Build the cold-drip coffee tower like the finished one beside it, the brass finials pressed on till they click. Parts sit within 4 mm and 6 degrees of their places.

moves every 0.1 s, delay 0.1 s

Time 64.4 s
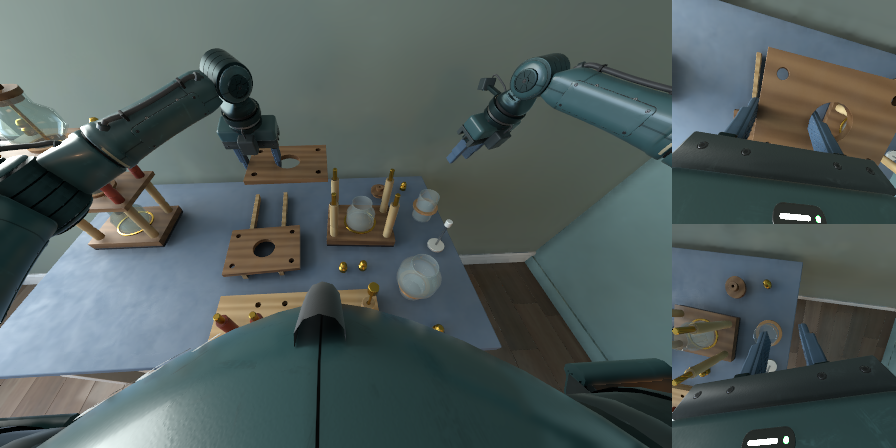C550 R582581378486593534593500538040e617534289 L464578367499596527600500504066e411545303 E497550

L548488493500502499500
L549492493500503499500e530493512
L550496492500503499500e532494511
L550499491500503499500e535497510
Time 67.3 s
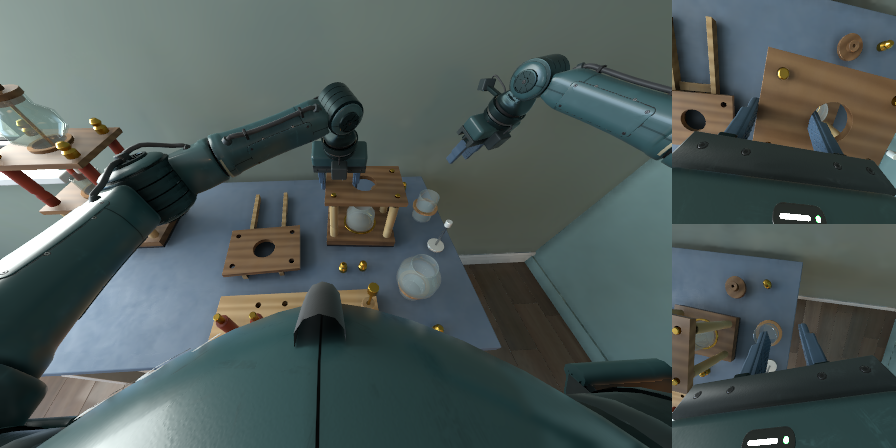C550 R582581378486593534593500538040e617534289 L506590359502596526600499497066e439549310 E497550

L500506500
L500506500
L500505500
L500504500
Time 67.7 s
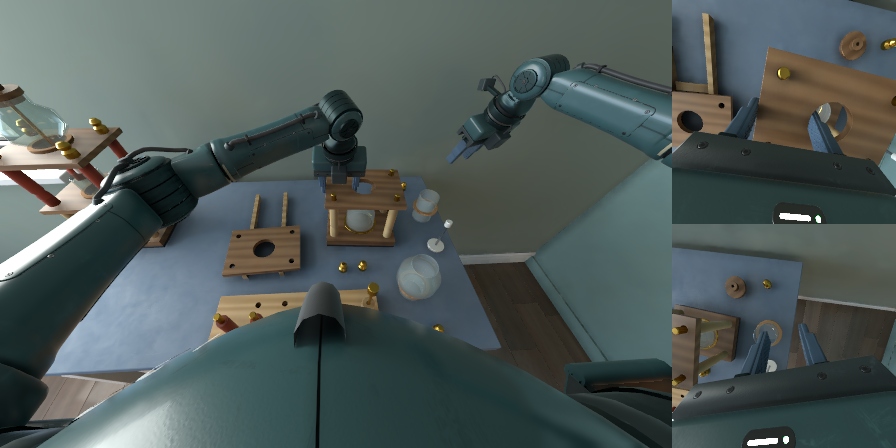C550 R582581378486593534593500538040e617534289 L506592359502596526600499497066e439551310 E497550

L500503500
hold
L500500500
hold
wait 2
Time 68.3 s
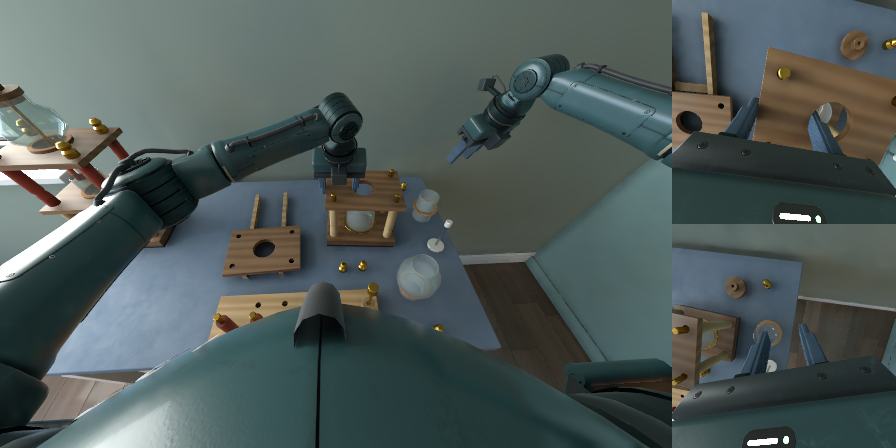C550 R582581378486593534593500538040e617534289 L506593359502596526600499497066e439551310 E497550

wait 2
R493504496500497500534 L500499500500500500519
R486510492500494500500
R481517490500490500500 L501498500
R478523489500487500500 L500496500
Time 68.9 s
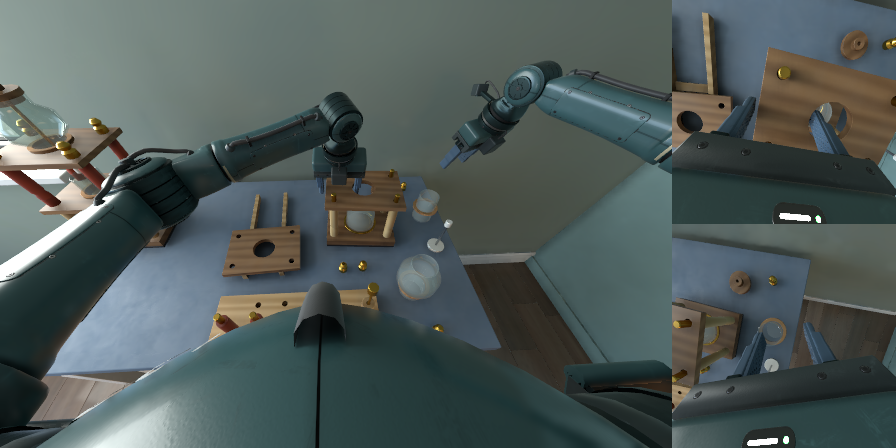C550 R577585376483593533589500545062e617535289 L506592359502596526600499497085e439551310 E497550

R479529489500486500500 L500487500
R483533491500488500500 L499478500
R490530494500493500500 L495479499500501500500
R496524497500497500500 L488486498500502500500
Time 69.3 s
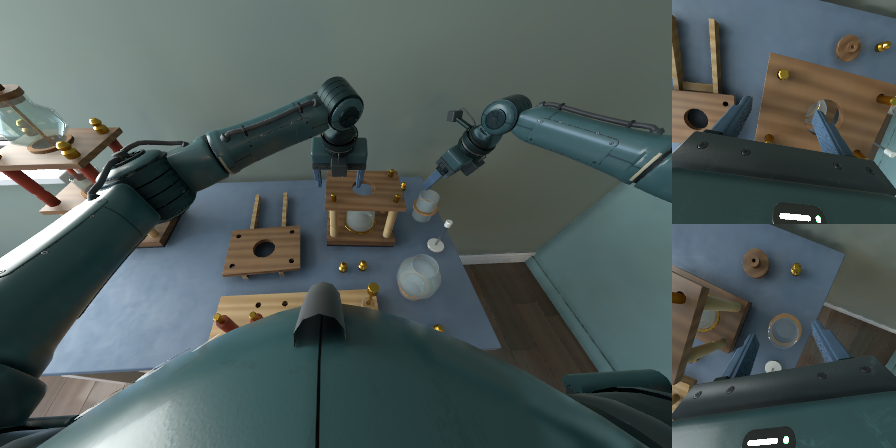C550 R570598372479593530580499559074e617541289 L505585358502596527600499496085e438547310 E497550

R499515499 L476491496500503500500
R500508500 L466493495500505500500
L458495494500506500500
L454497493500508500500
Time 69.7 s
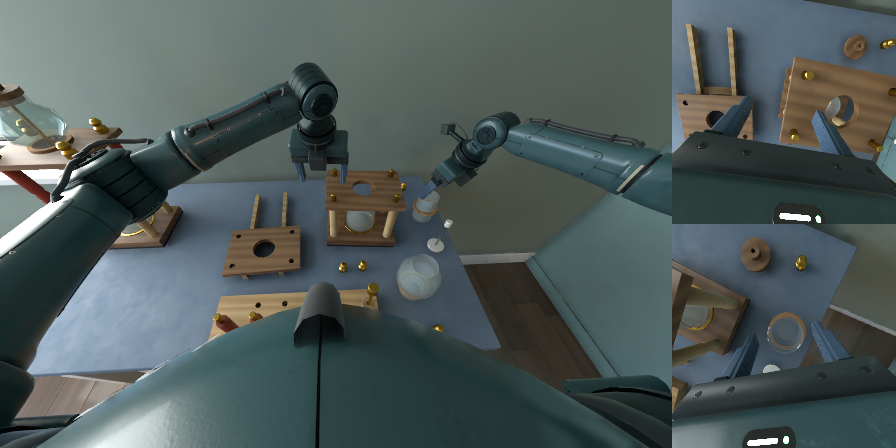C550 R570603372478593530580499560074e616542289 L491582357504596527599499490085e424548308 E497550

L452499492499509500500e455499484
L453499491499509501500
R500500500 L456499491500509501500
L460500491500509500500
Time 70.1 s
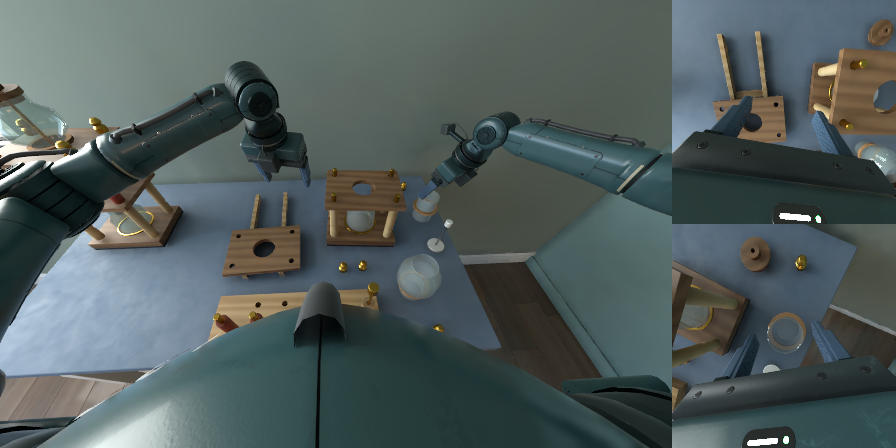C550 R570603372478593530580499560074e617542289 L471581353507596526597500476085e405548300 E497550

L468501493499506500500
L479500495499503500500
L490500498500502500500
hold
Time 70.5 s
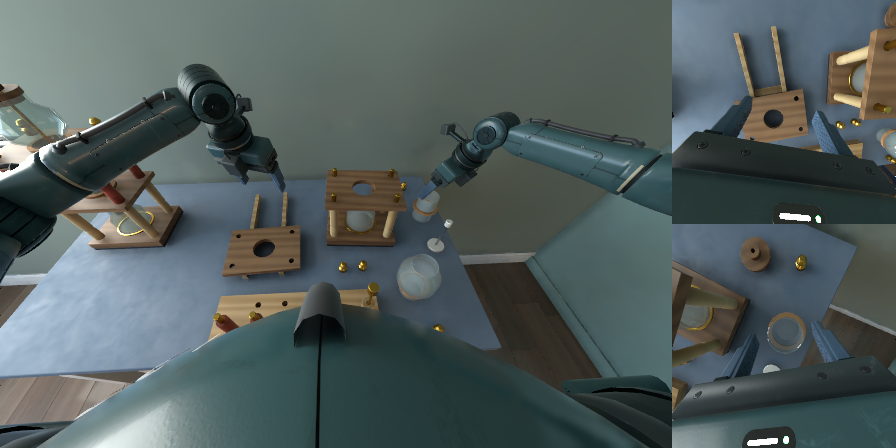C550 R570603372478593530580499560074e617542289 L461581351509596525595499470085e398548295 E497550

hold
hold
R500509500e499500501
R500519500e498502502
R500523500e497508502
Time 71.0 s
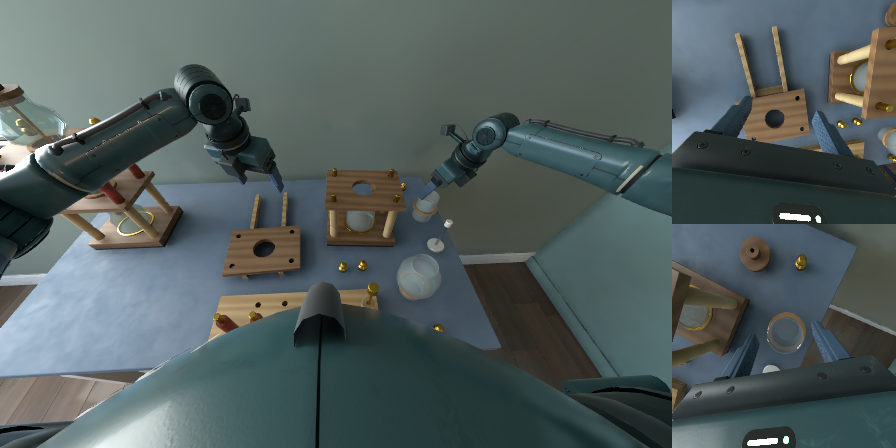C550 R570606372478593530580499560074e616543289 L461581351509596525595499469085e397548294 E497550

R500521500e497509502
R500515500
R500508500
R500503499
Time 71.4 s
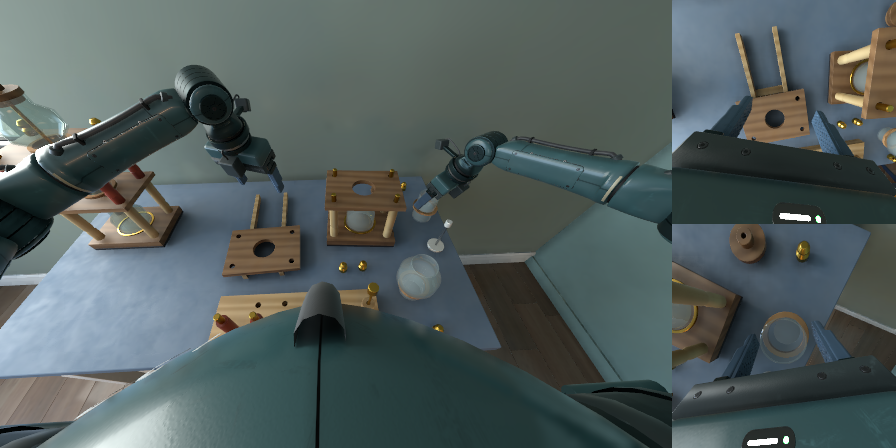C550 R570613372478593530580499560074e615545290 L461581351509596525595499469085e397548294 E497550

hold
R500501500
hold
R500500500500500500476
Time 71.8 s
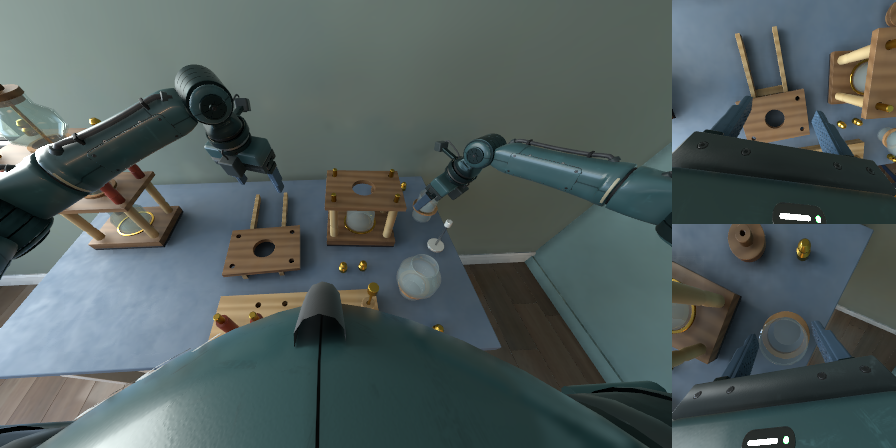C550 R570614372479593530580499560074e615546290 L461581351509596525595499469085e397548294 E497550

hold
hold
hold
hold
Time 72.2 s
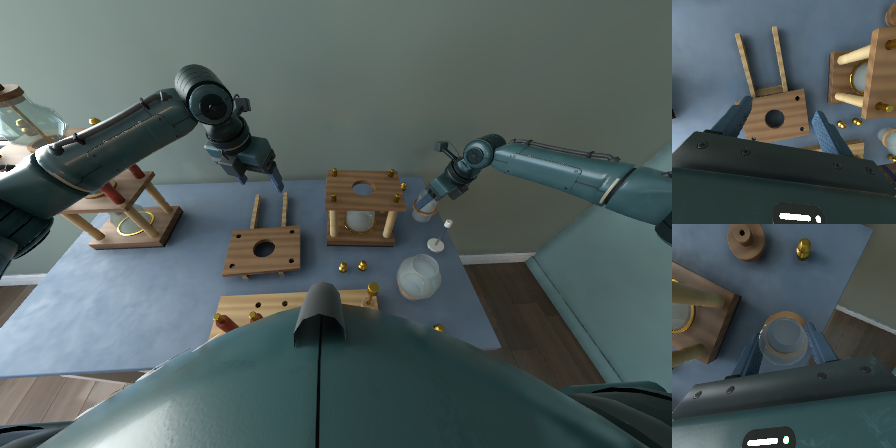C550 R570614372479593530580499560055e615546290 L461581351509596525595499469085e397548294 E497550

hold
R500498500
R500491500
R500481501
R500471500
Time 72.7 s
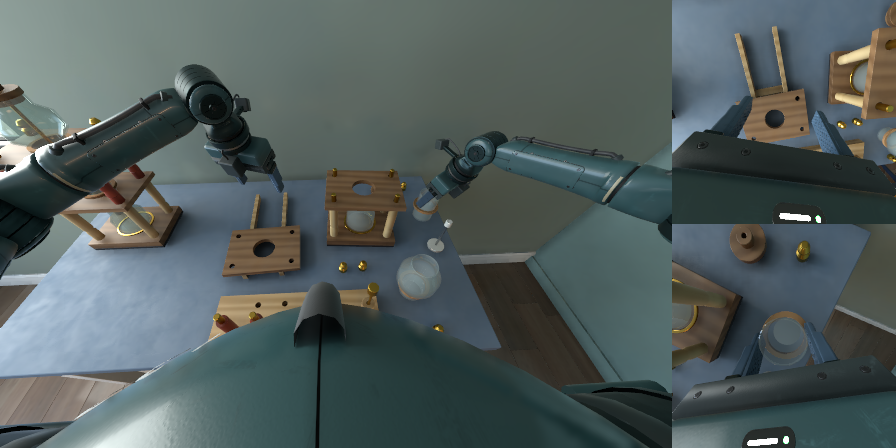C550 R570610372479593530580499560055e616544289 L461581351509596525595499469085e397548294 E497550

R499463500
R497458499
R496454497500499500500
R491453494500498500500e502480500
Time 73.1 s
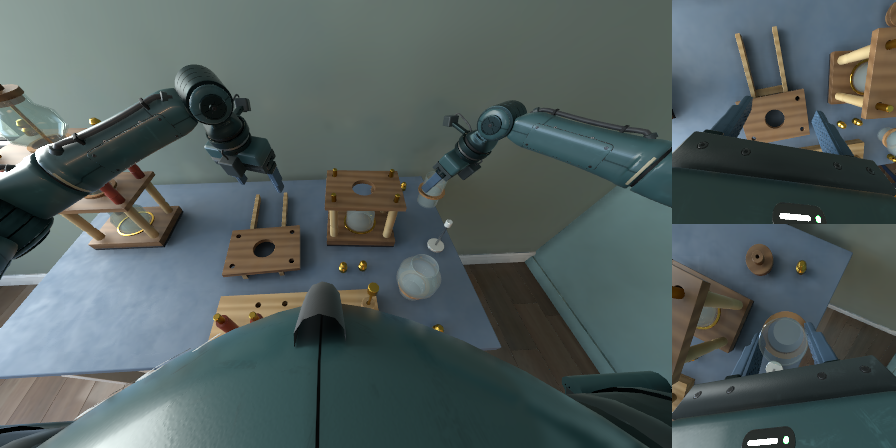C550 R569592371478593530580499560055e617539288 L461581351509596525595499469085e397548294 E497550

R485454490500497500500
R479458487499496500500
R473463485499494500500
R466469484500493501500
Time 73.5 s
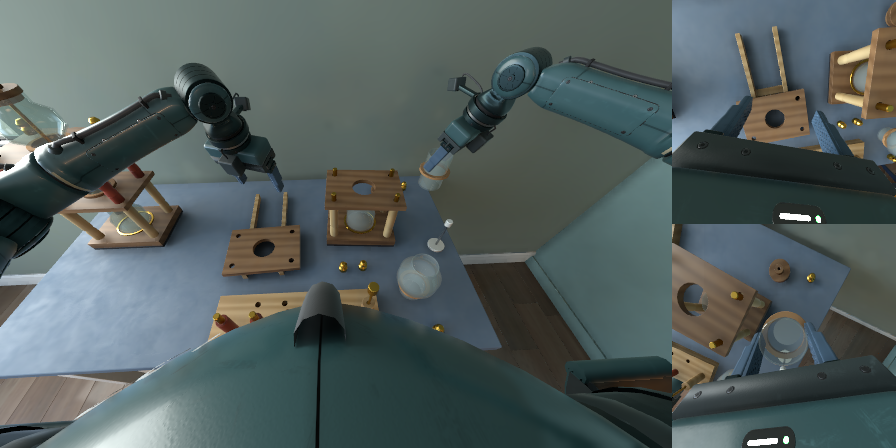C550 R560573366476593528576500565055e616531289 L461581351509596525595499469085e397548294 E497550

R462474484501492501500
R457481486500491500500
R454488490500490500500e480490518
R452494494500489500500
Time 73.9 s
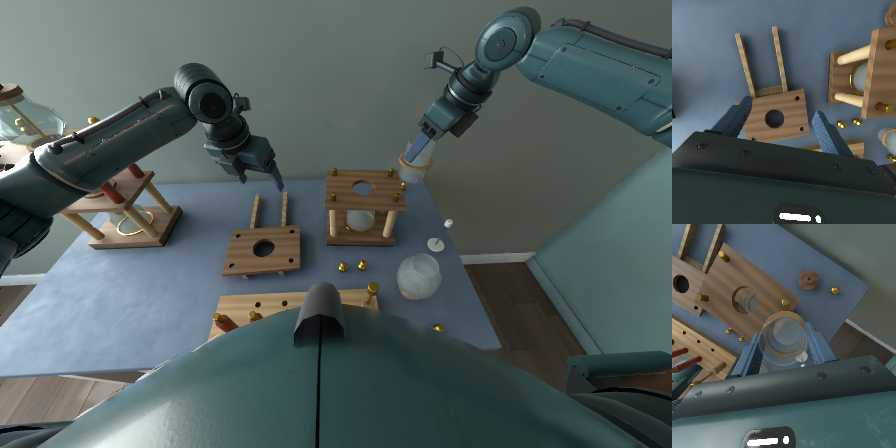C550 R541565360472593525566500575055e610527295 L461581351509596525595499469085e397548294 E497550

R451497498500489501500
R456502500500490501500
R464504502500492500500
R476507502500495500500
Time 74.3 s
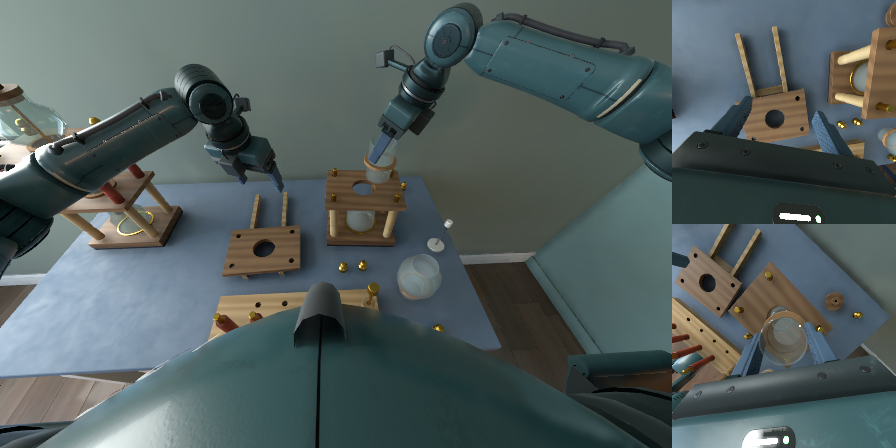C550 R524565359469593521555500583055e601527302 L461581351509596525595499469085e397548294 E497550

R486510502
R495511501
R499509500
R500507500
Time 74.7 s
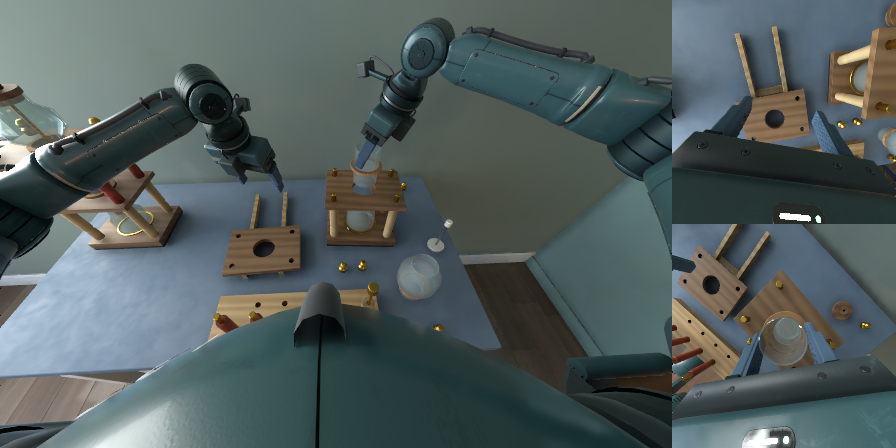C550 R518569360468593520553500585055e596529306 L461581351509596525595499469085e397548294 E497550

R500504500
R501502500
hold
hold
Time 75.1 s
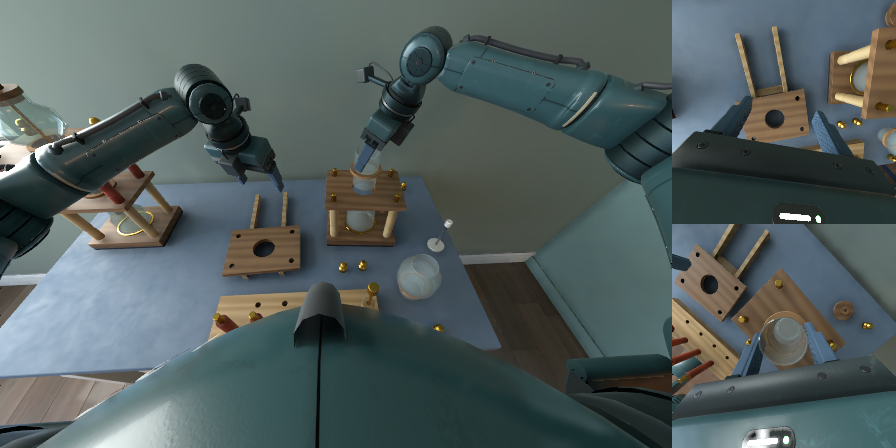C550 R518571360468593520553500585055e596530306 L461581351509596525595499469085e397548294 E497550

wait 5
R500500500
R500503500
R501505500
R501506500e502500499
R500505500e500499500
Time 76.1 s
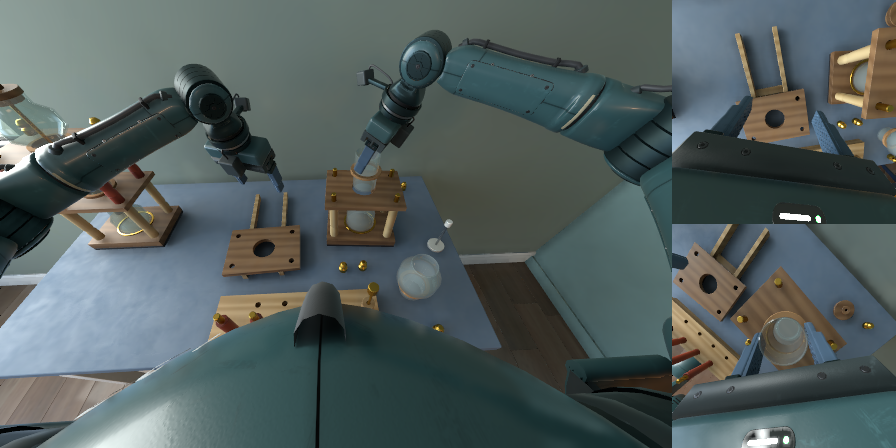C550 R518572360468593520553500585055e597530306 L461581351509596525595499469085e397548294 E497550

R499505499e500500500
R500505499
R500505500
R500506500
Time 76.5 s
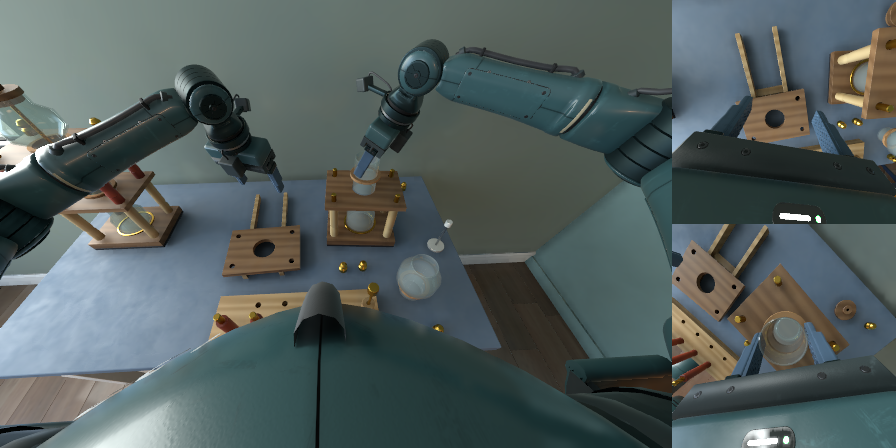C550 R518575360468593520553500585055e597531305 L461581351509596525595499469085e397548294 E497550

R500505500
R500505500
R500505500
R500506500
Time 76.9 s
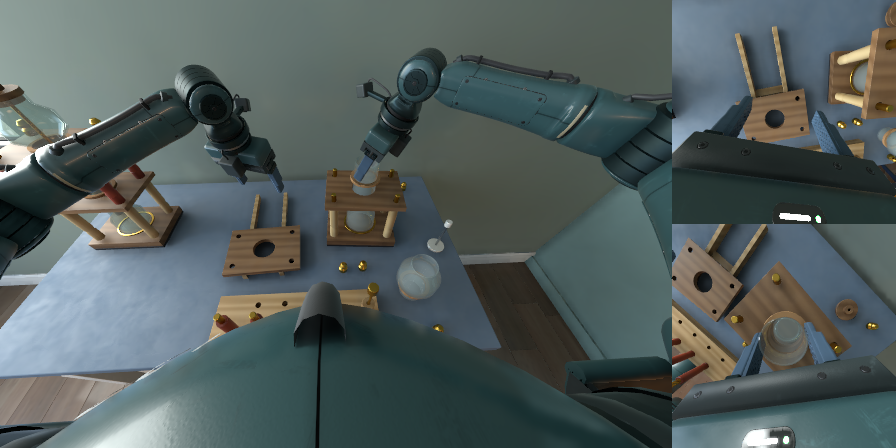C550 R518578360468593520553500585055e597532305 L461581351509596525595499469085e397548294 E497550

R500505499
R500505500
R500505500
R500505500
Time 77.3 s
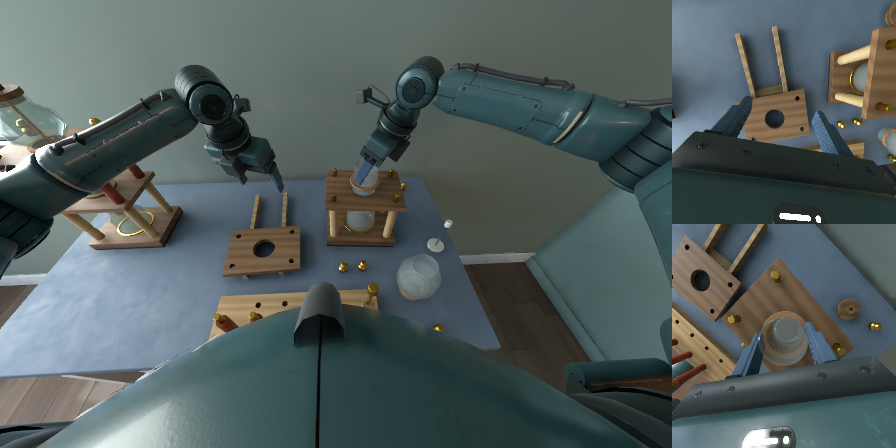C550 R518580360468593520553500585055e597533305 L461581351509596525595499469085e397548294 E497550

R500505500
R500506500
R500506500
R500505500
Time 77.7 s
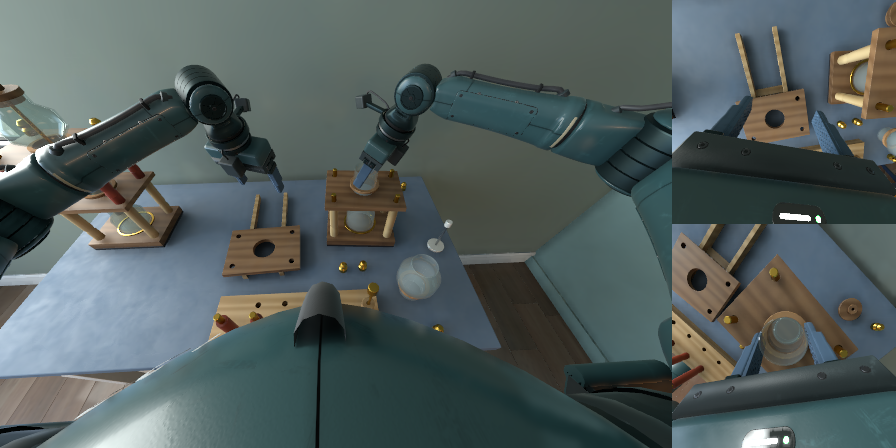C550 R518583360468593520553500585055e597535305 L461581351509596525595499469085e397548294 E497550

R500505500
hold
R500502499
hold
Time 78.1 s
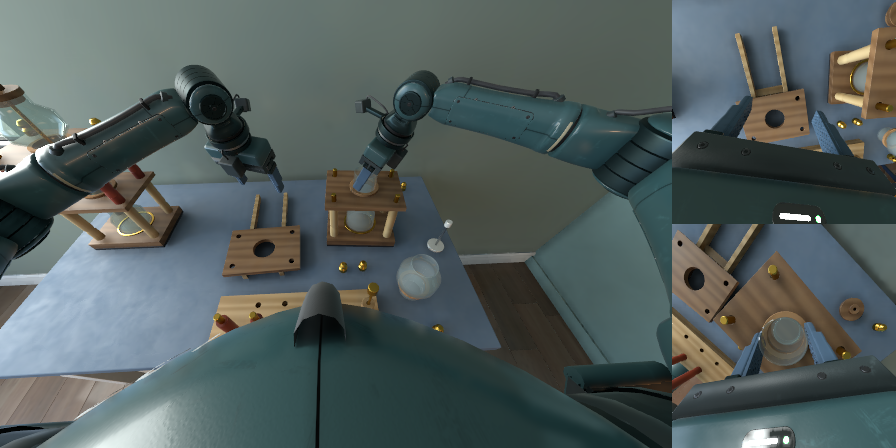C550 R518584360469593520553500585055e597535305 L461581351509596525595499469085e397548294 E497550

hold
R500500500
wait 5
R500500500500500500519
R500499500
R500498500
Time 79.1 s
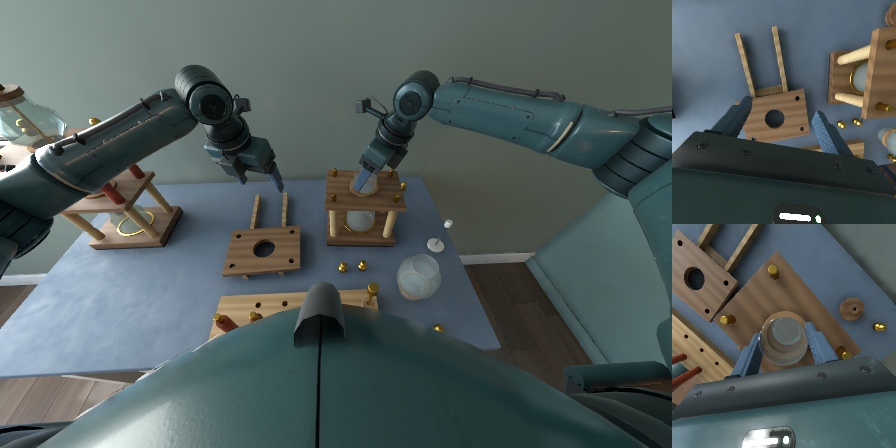C550 R518584360469593520553500585066e597535305 L461581351509596525595499469085e397548294 E497550

R500497500
R500493500
R500487500
R500479500
